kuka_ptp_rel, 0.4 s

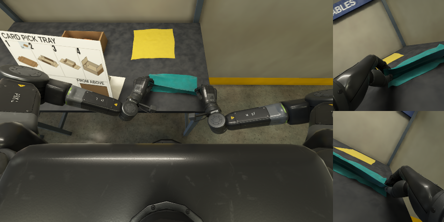R joints 60 51 -120 124 -42 -81 127, 403 -163 28, 62 18 -76, 78 -7 62, 0, tips 13 43 124, 22 50 126, 3 49 127, -13 46 122, -28 49 109. L joints 70 38 -125 116 -36 -74 130, 443 82 28, 58 -29 -76, -78 7 -62, 0, tips 16 -45 123, 21 -56 125, 4 -54 124, -13 -51 121, -28 -52 109. Torso joints 326. Base. Head 0 66. Camera 59 0 573, 39 0 -92, 0 -100 0

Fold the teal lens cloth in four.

R: PTP_REL {A1 0.32, A2 0.09, A3 0.23, A4 0.07, A5 0.90, A6 0.53, A7 -0.19}
R: SET_thumb({thumb_x -0.5, thumb_y -4.7, thumb_z 2.8})
R: SET_index({index_x 0.6, index_y 5.5, index_z 2.9})
R: SET_middle({middle_x -0.2, middle_y 3.8, middle_z 1.5})
R: SET_ring({ring_x 0.0, ring_y 1.3, ring_z 0.0})
R: SET_little({little_x 0.0, little_y 1.5, little_z 0.5})
L: PTP_REL {A1 0.17, A2 0.23, A3 0.10, A4 -0.26, A5 0.02, A6 0.54, A7 0.16}
L: SET_thumb({thumb_x 0.2, thumb_y 5.2, thumb_z 2.2})
L: SET_index({index_x -0.2, index_y -2.7, index_z 1.8})
L: SET_middle({middle_x -0.1, middle_y -1.3, middle_z 1.0})
L: SET_ring({ring_x 0.0, ring_y -2.0, ring_z 0.0})
L: SET_little({little_x -0.1, little_y -3.0, little_z 0.0})
